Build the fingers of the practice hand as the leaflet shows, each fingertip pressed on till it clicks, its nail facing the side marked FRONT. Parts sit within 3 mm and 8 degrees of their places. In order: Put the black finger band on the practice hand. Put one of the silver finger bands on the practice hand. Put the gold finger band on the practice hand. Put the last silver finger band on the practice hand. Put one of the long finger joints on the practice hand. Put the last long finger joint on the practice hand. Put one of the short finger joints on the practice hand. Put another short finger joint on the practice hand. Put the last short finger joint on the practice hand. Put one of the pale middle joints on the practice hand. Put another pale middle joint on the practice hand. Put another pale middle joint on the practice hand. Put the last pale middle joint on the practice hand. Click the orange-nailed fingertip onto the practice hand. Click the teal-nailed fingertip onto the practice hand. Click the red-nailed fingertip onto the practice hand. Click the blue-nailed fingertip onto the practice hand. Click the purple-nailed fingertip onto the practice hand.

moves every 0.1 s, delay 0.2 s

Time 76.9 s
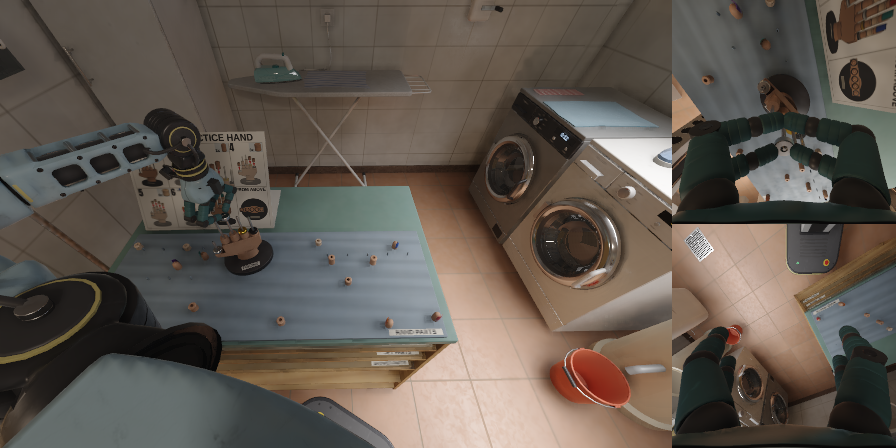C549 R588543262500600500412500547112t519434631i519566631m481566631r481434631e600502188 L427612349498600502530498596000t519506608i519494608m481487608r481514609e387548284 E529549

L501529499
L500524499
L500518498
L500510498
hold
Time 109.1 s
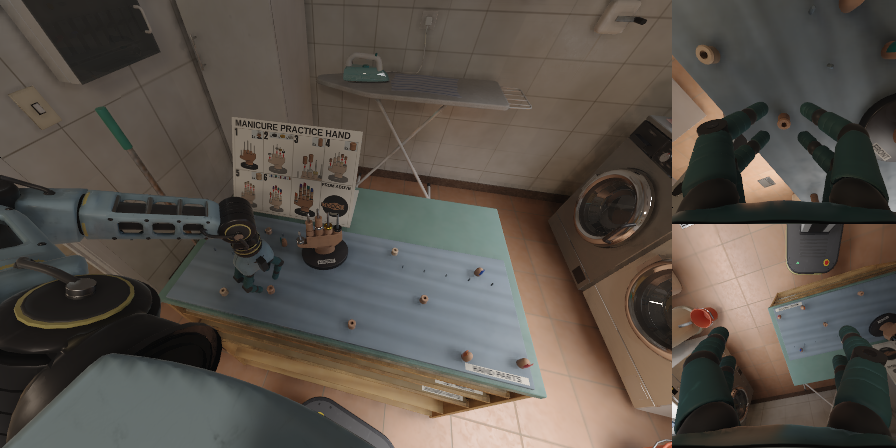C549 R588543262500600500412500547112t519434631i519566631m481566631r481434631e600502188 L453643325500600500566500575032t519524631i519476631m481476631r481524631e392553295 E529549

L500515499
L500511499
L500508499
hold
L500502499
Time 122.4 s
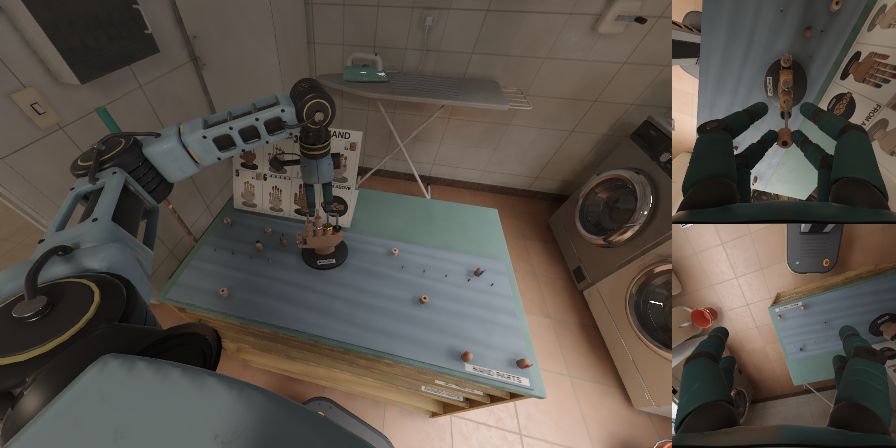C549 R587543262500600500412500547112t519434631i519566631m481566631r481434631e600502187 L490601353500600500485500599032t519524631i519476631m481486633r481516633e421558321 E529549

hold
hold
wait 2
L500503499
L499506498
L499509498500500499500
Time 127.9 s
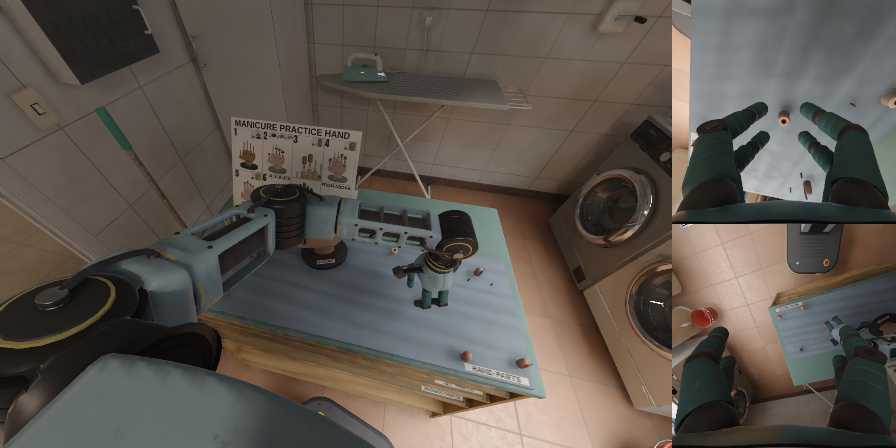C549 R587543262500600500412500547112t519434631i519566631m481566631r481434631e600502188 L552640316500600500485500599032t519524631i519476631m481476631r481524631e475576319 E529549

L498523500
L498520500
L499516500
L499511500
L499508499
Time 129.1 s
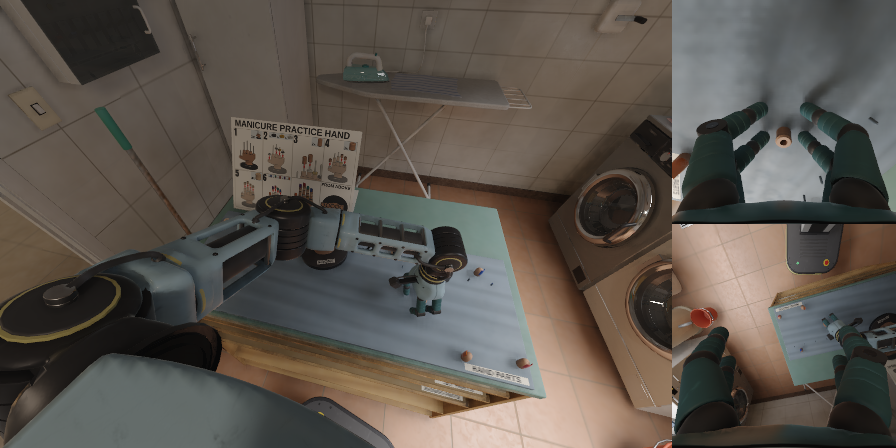C549 R587543262500600500412500547112t519434631i519566631m481566631r481434631e600502188 L551650316500600500485500599032t519524631i519476631m481476631r481524631e476581317 E529549

Lm500508500r500492500
Lm500505502r500494502
Lm500505502r500494501
Lm500506501r500493500
Lm500508500r500491499
Lm500509499r500491499
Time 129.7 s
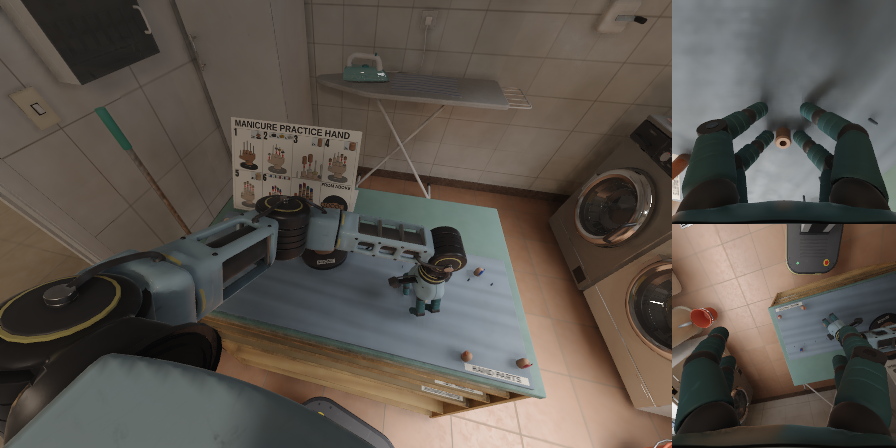C549 R587543262500600500412500547112t519434631i519566631m481566631r481434631e600502188 L551650316500600500485500599032t519524631i519476631m481482633r481517633e476581317 E529549

Lm500510498r500491498
Lr500490498
Lm500510497r500490497
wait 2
L499492499
L498484500
L493471504
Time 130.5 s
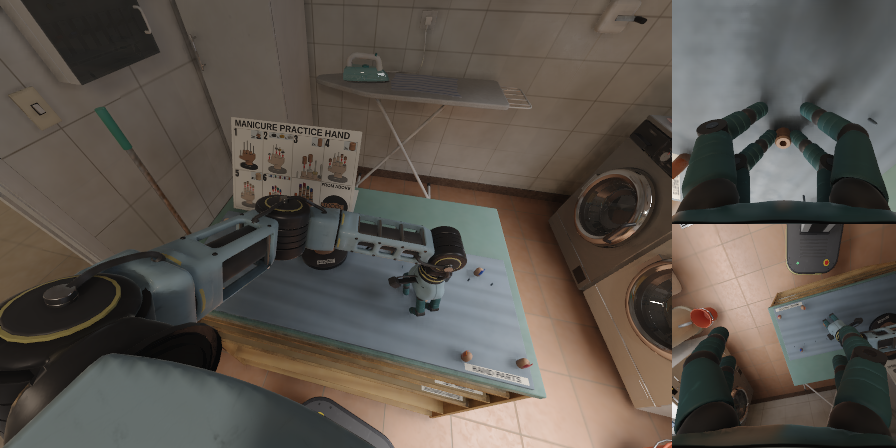C549 R587543262500600500412500547112t519434631i519566631m481566631r481434631e600502188 L551650316500600500485500599032t519524631i519476631m481484633r481514633e476580317 E529549

L486460509
L473451518
L461448527
L451447533
L446449537
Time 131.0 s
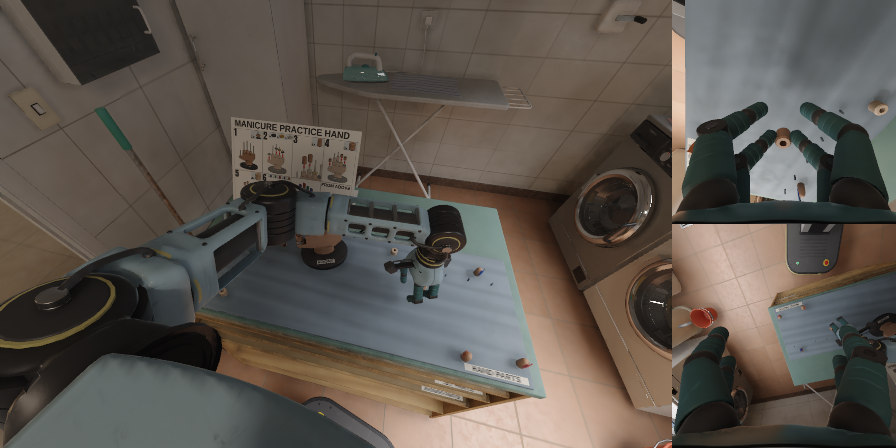C549 R587543262500600500412500547112t519434631i519566631m481566631r481434631e599502188 L545634321501600501485499599032t519524631i519476631m481485633r481514633e467574323 E529549

L443450538e449472513
L443450539
L442451539
L442452539
L442456539
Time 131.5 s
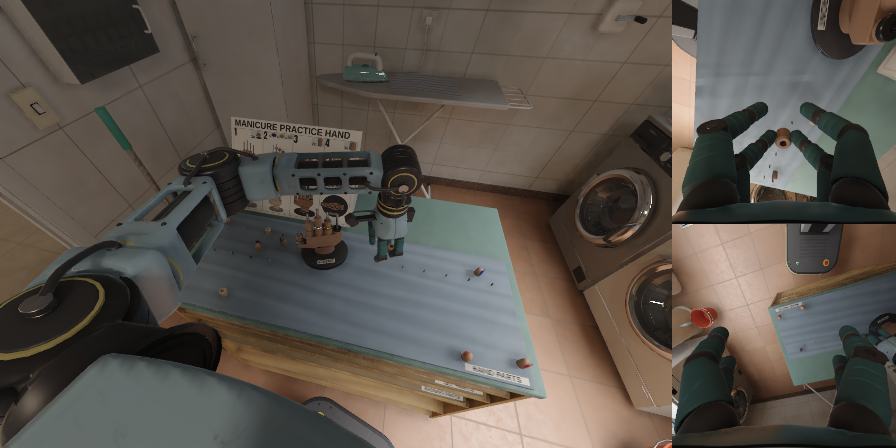C549 R587543262500600500412500547112t519434631i519566631m481566631r481434631e600502188 L523614336501600501485500599032t519524631i519476631m481485633r481514633e446563327 E529549

L443461538
L448474535
L454490530
L467505522
L479514513
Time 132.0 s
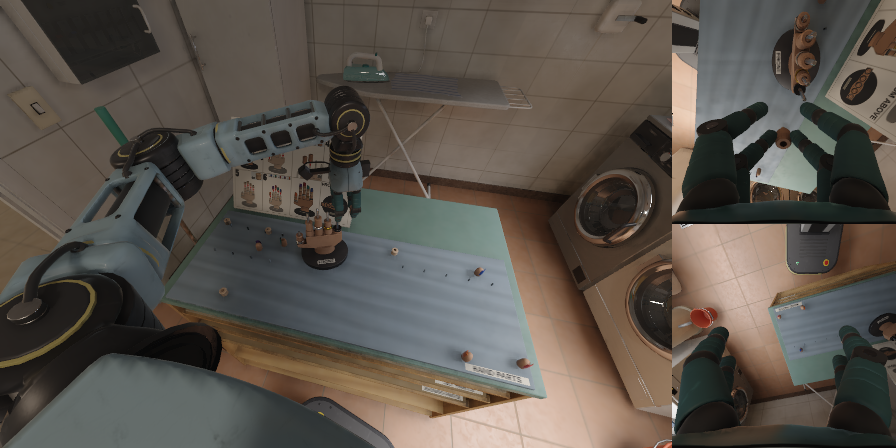C549 R587543262500600500412500547112t519434631i519566631m481566631r481434631e600502188 L501600351501600500485500599032t519524631i519476631m481485633r481514633e429557325 E529549

L490513506
L496508502
hold
hold
hold
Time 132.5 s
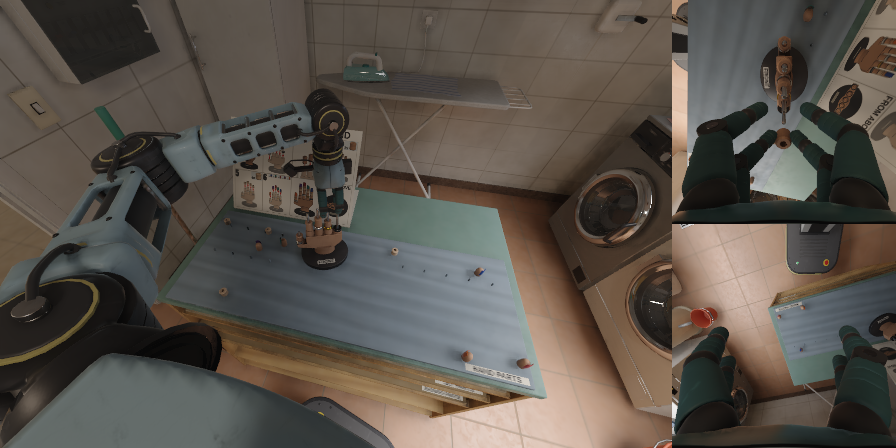C549 R587543262500600500412500547112t519434631i519566631m481566631r481434631e600501188 L496605354500600500485500599032t519524631i519476631m481485633r481514633e426558323 E529549

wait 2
L499503499
L498506499
L498509499
L498509499
L498510499
L499511499
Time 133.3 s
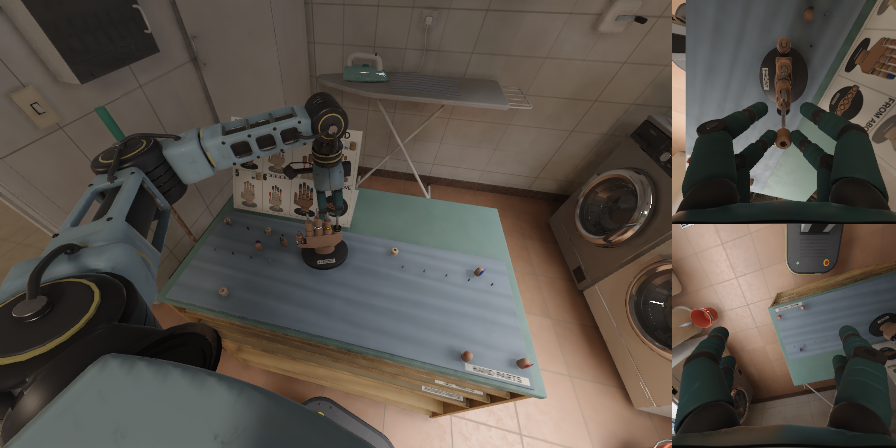C549 R587543262500600500412500547112t519434631i519566631m481566631r481434631e600501188 L495607355500600500485500599032t519524631i519476631m481485633r481514633e426559323 E529549

L499515499
L500520499
L500525499
L500528498
L499525499
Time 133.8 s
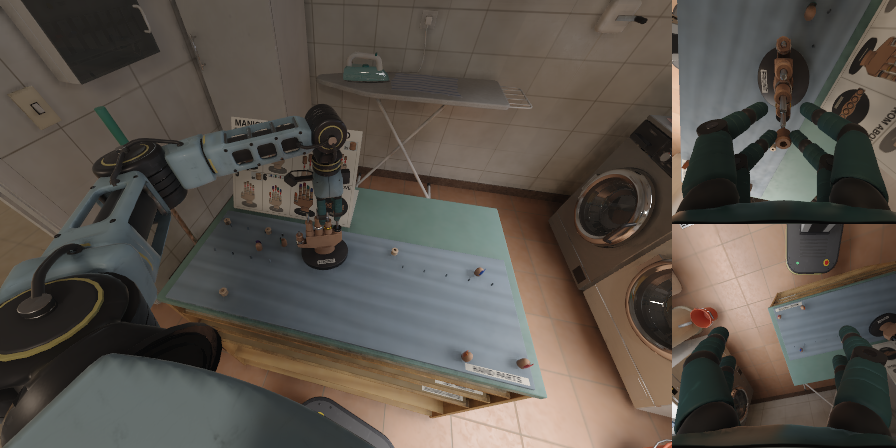C549 R587543262500600500412500547112t519434631i519566631m481566631r481434631e600501188 L495613355500600500485500599032t519524631i519476631m481485633r481514633e425561323 E529549

L499519498
L499510499
hold
L500501499
hold
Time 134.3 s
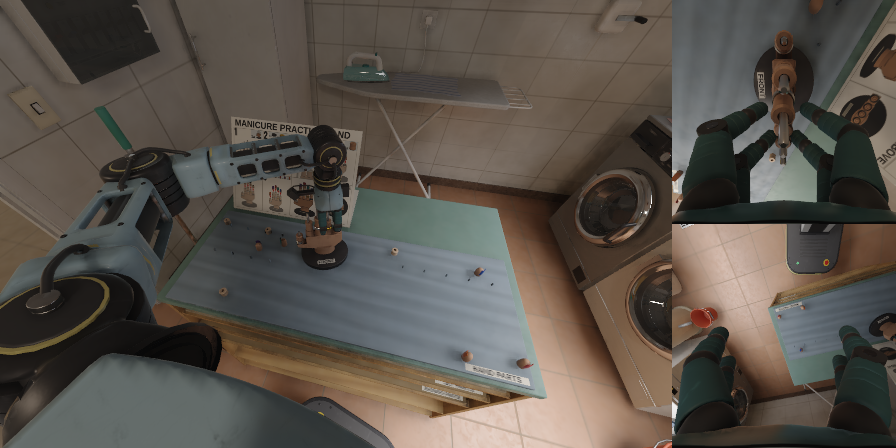C549 R587543262500600500412500547112t519434631i519566631m481566631r481434631e600501188 L495621354500600500485500599032t519524631i519476631m481485633r481514633e425564322 E529549

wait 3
Lm500506498r500494498
L499499499m500501500r500499500
L499494499t500502500i500498500m500498500r500502500
L499486499t500504500i500496500m500496500r500504500
L500474499t500503500i500497500m500496499r500504499
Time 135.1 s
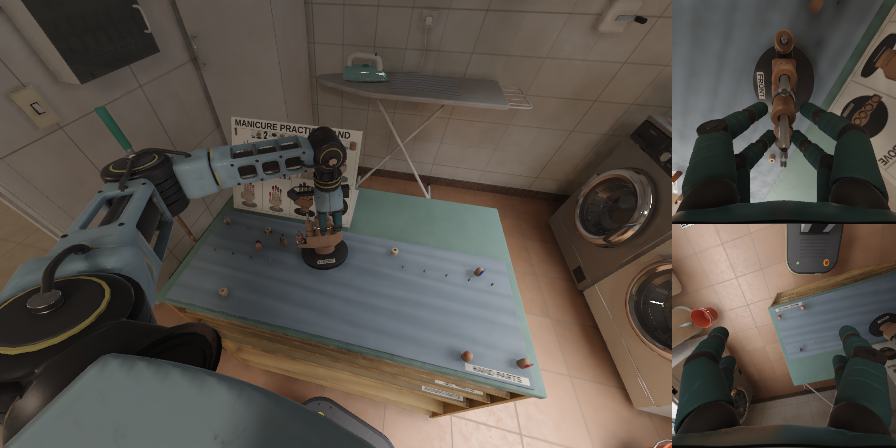C549 R587543262500600500412500547112t519434631i519566631m481566631r481434631e600501188 L495621354500600500485500599032t519524631i519476631m481484633r481515634e425564322 E529549

L500464499t500499500i500501500m500496499r500504499
L499456499t500497500i500503500m500491499r500509499
L496453500500501500500m500494499r500507499
L486456504500504501500m500497499r500504499
L472464509500507501500m500500499r500501499
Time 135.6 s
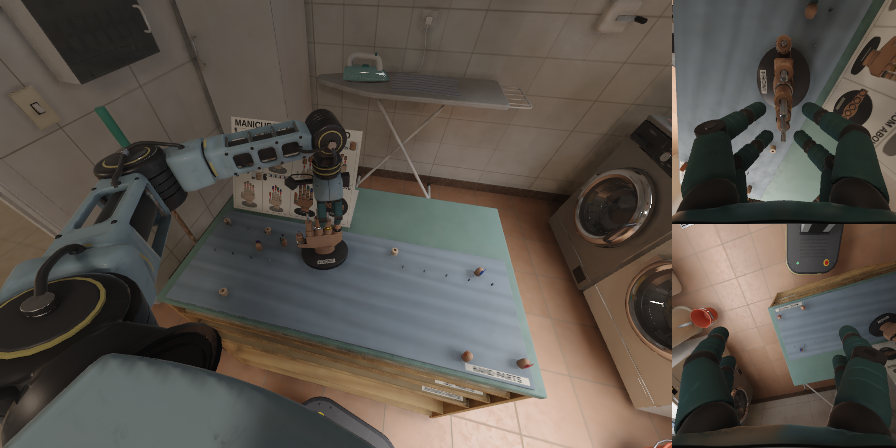C549 R587543262500600500412500547112t519434631i519566631m481566631r481434631e600501188 L495609354500600500485500599034t519525631i519475631m481477633r481522633e425559323 E529549

L454479516500512501500
L439494522500516500500
L432513525500520500500
L431528526500523500500r500499500
L435541525500525501500
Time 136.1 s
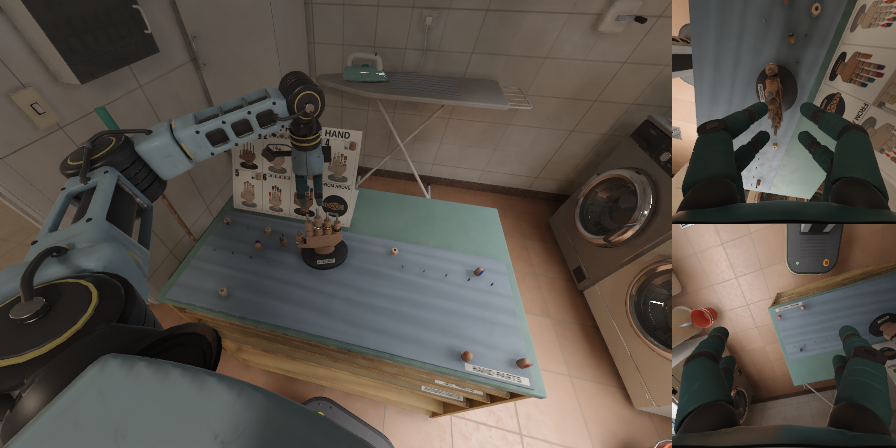C549 R587543262500600500412500547112t519434631i519566631m481566631r481434631e600502188 L480599360500600500499500600032t519524631i519476631m481476631r481525632e414556317 E529549

L439549523500526501500
L443555522501526501500e484502487
L447558521501524501500
L453558518501521501500
L460556514501517500500
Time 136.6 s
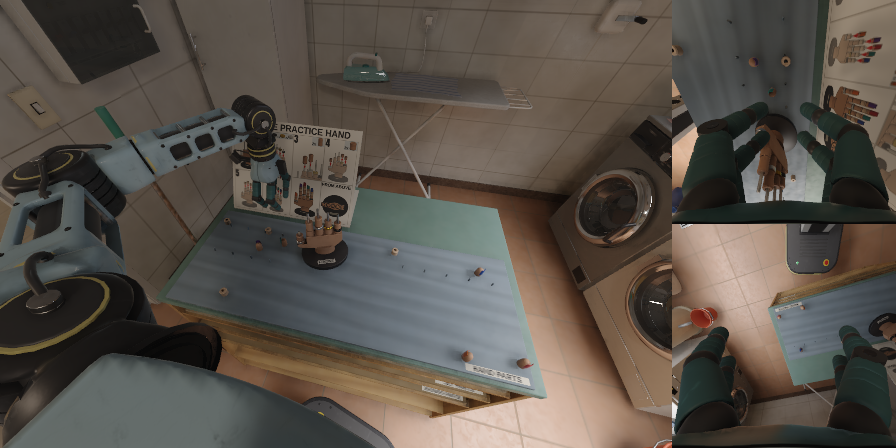C549 R588543262500600500412500547112t519434631i519566631m481566631r481434631e600501188 L454617370501600499534501594032t519524631i519476631m481476631r481524631e406557311 E529549

L473548509502511500500
L485537505502507500500
L494523501
hold
hold
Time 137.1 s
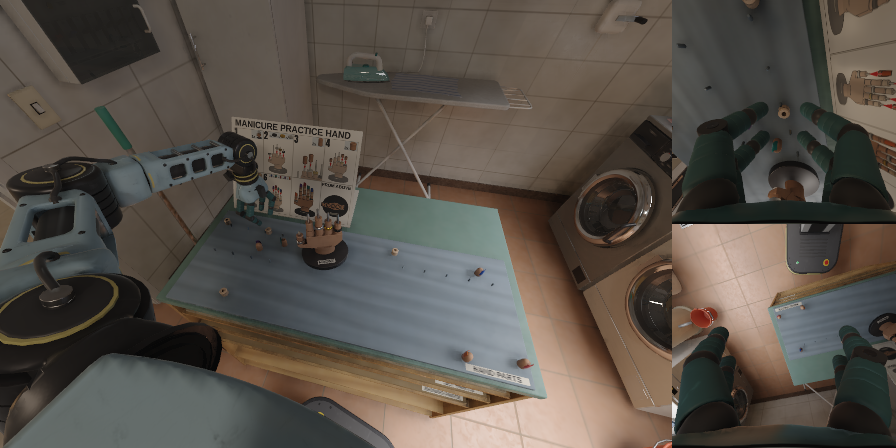C549 R588543262500600500412500547112t519434631i519566631m481566631r481434631e600502188 L441637375501600499552500586032t519524631i519476631m481476631r481524631e406561310 E529549

hold
hold
hold
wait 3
L501498499
hold
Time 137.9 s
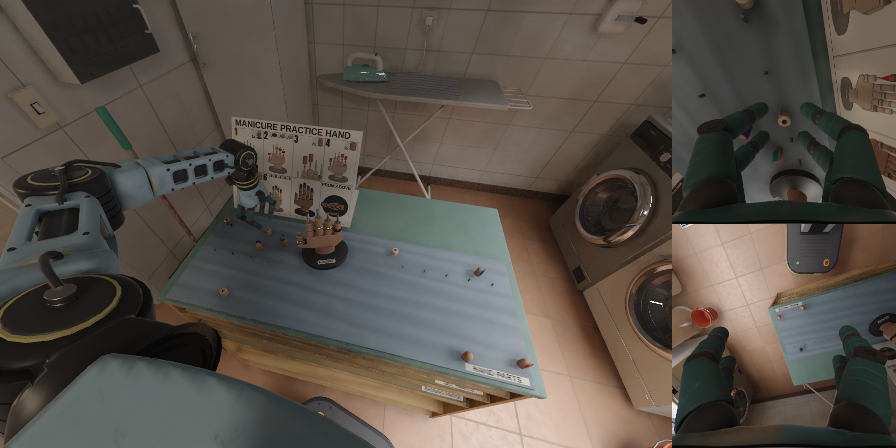C549 R588543262500600500412500547112t519434631i519566631m481566631r481434631e600501188 L441639375500600500552500585032t519524631i519476631m481476631r481524631e406561310 E529549

hold
L501499499
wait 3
L500507498
L500515499
L500521499500500501500
L500522499
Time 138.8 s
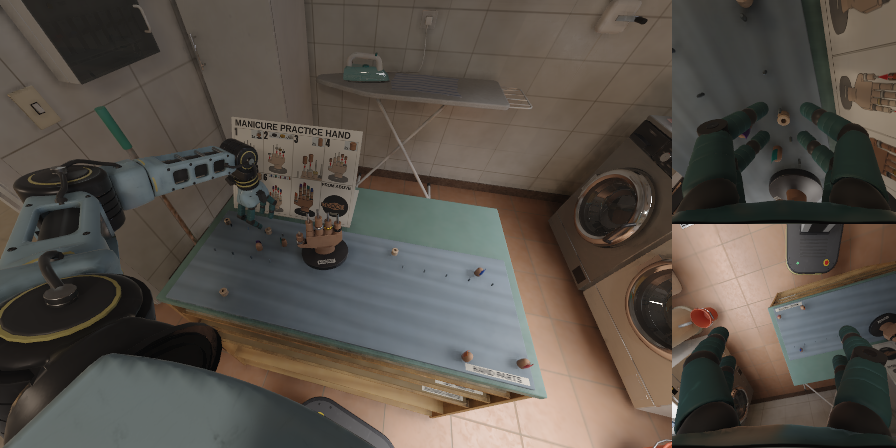C549 R588543262500600500412500547112t519434631i519566631m481566631r481434631e600501188 L441640375500600500552500585032t519524631i519476631m481476631r481524631e407562311 E529549

L500520499
L500515499
L500511498
L500508498
hold
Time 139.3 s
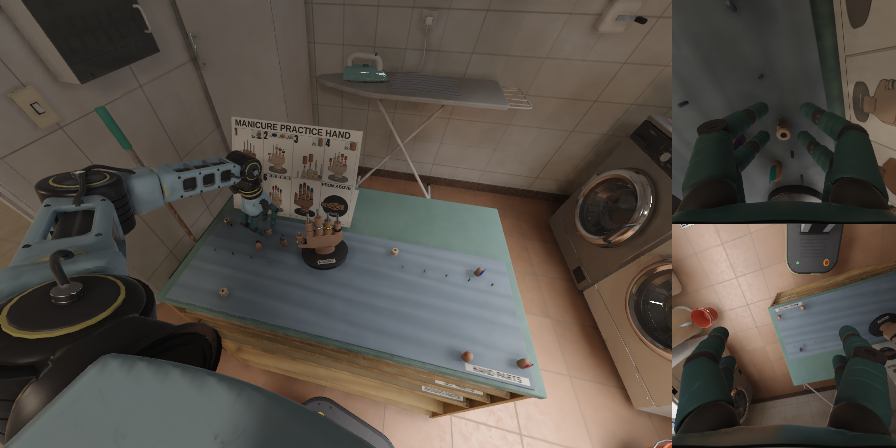C549 R588543262500600500412500547112t519434631i519566631m481566631r481434631e600501188 L441648375499600500552501585032t519524631i519476631m481476631r481524631e409565312 E529549

hold
hold
hold
Lm500508500r500492500
Lm500506501r500494501
Lm500506501r500494501
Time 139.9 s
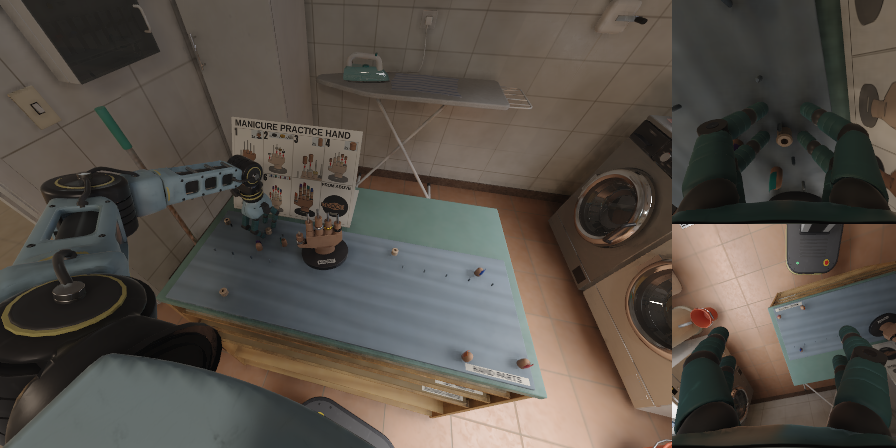C549 R588543262500600500412500547112t519434631i519566631m481566631r481434631e600501188 L441650375499600500552500585032t519524631i519476631m481476631r481523631e409565312 E529549

Lm500507500r500493500
Lm500508500r500492500
Lm500509499r500491499
Lm500509499r500490498
Lm500510498r500490497
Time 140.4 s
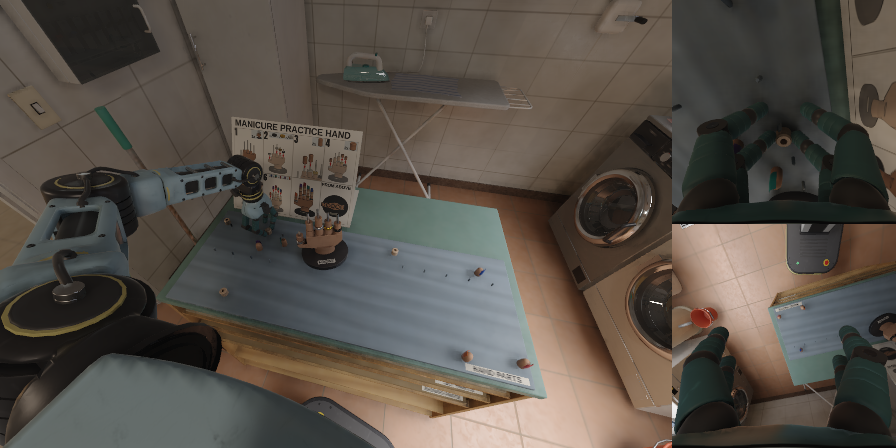C549 R588543262500600500412500547112t519434631i519566631m481566631r481434631e600501188 L441650375499600500552500585032t519524631i519476631m481484633r481515633e409565312 E529549

Lm500510497r500490497
hold
hold
hold
L500493499
L501485499
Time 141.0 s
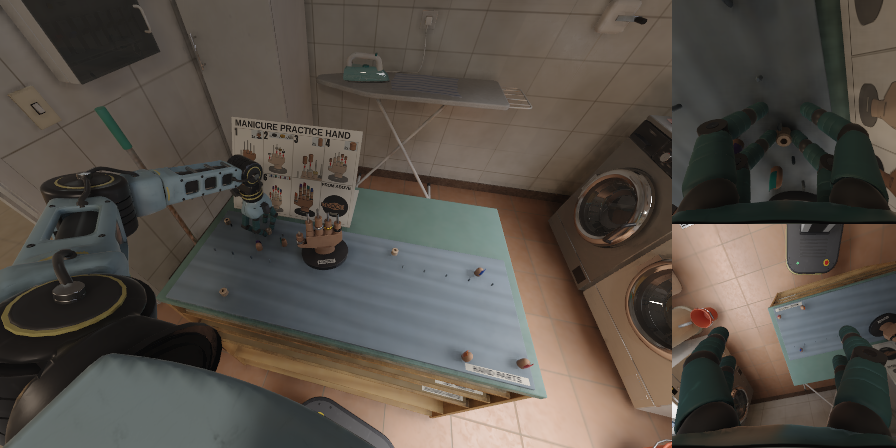C549 R588543262500600500412500547112t519434631i519566631m481566631r481434631e600502188 L441650375500600500552500585032t519524631i519476631m481485634r481515633e409565312 E529549

L505472497
L511460494
L522450488
L533443483
L543441479
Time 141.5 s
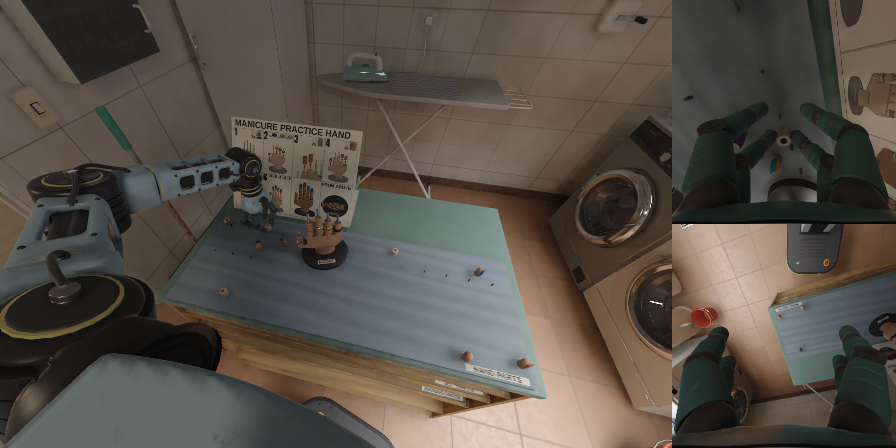C549 R588543262500600499412500547112t519434631i519566631m481566631r481434631e600501188 L443641374500600500552500585032t519524631i519476631m481485634r481515633e407562310 E529549

L548441476499500500500
L551442475
L551442474
L552443474
L550444474
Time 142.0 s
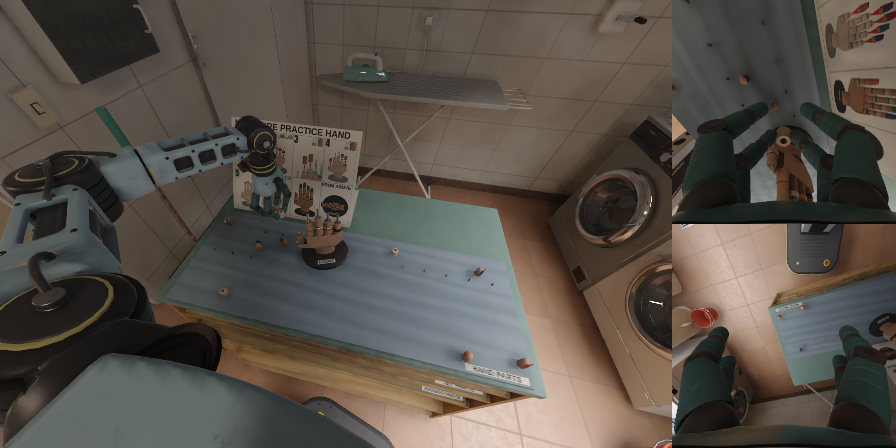C549 R588543262500600499412500547112t519434631i519566631m481566631r481434631e600501188 L461617366500600501552500585032t519524631i519476631m481485634r481515633e408558312 E529549

L547452476e524492517
L541462479e524491516
L531479484
L520493489
L511501494
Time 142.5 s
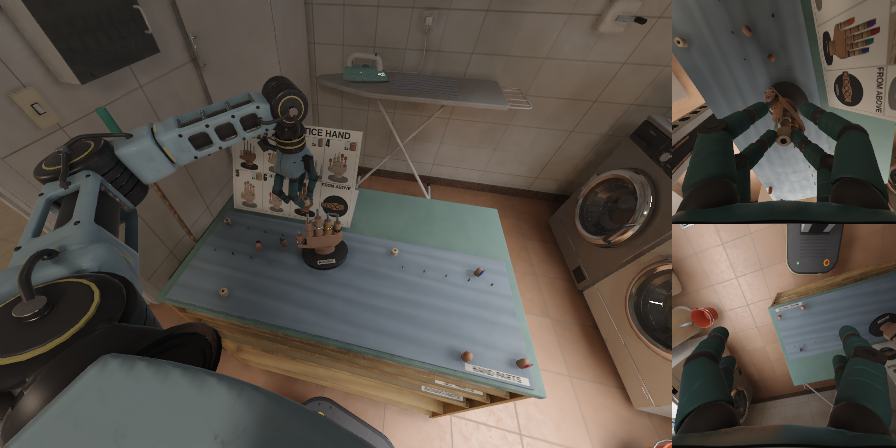C549 R587543262500600500412500547112t519434631i519566631m481566631r481434631e600502188 L480598357500600500552500585032t519524631i519476631m481485634r481515633e416555319 E529549

L504502497500500499500
L501501498
hold
hold
hold
